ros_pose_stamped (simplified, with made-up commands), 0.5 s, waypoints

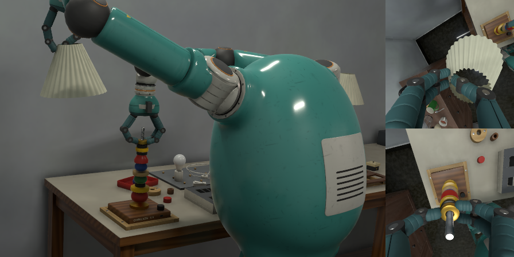R 371 149 223, 1 0 -100, -32 -95 -1, 20, tips 0 -20 129, 12 16 130, -12 17 130. L 390 423 502, 13 17 -98, -61 -76 -22, 0, tips 0 8 145, 12 -7 147, -12 -6 147. Base. Camera -885 1181 601, 70 -69 -19, -69 -72 7
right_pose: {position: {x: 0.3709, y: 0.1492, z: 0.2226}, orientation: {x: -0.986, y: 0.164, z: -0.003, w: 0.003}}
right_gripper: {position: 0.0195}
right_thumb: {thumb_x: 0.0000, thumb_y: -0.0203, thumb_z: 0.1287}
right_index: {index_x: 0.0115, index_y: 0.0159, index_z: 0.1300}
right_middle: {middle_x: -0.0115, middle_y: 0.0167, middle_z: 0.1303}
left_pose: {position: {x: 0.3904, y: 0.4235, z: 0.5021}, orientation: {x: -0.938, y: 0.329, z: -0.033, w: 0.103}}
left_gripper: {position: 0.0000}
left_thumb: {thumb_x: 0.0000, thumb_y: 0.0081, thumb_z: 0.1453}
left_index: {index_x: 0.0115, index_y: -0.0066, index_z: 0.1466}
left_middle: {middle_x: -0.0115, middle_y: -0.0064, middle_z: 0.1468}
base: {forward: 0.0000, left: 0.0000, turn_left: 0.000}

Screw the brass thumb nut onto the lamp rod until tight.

right_pose: {position: {x: 0.3709, y: 0.1491, z: 0.2227}, orientation: {x: -0.821, y: 0.571, z: 0.001, w: 0.004}}
right_gripper: {position: 0.0044}
right_thumb: {thumb_x: 0.0000, thumb_y: -0.0111, thumb_z: 0.1240}
right_index: {index_x: 0.0115, index_y: 0.0079, index_z: 0.1264}
right_middle: {middle_x: -0.0115, middle_y: 0.0067, middle_z: 0.1258}
left_pose: {position: {x: 0.3905, y: 0.4237, z: 0.5022}, orientation: {x: -0.938, y: 0.329, z: -0.033, w: 0.103}}
left_thumb: {thumb_x: 0.0000, thumb_y: 0.0006, thumb_z: 0.1416}
left_index: {index_x: 0.0115, index_y: -0.0019, index_z: 0.1445}
left_middle: {middle_x: -0.0115, middle_y: -0.0004, middle_z: 0.1444}
base: {forward: -0.0001, left: 0.0000, turn_left: 0.000}
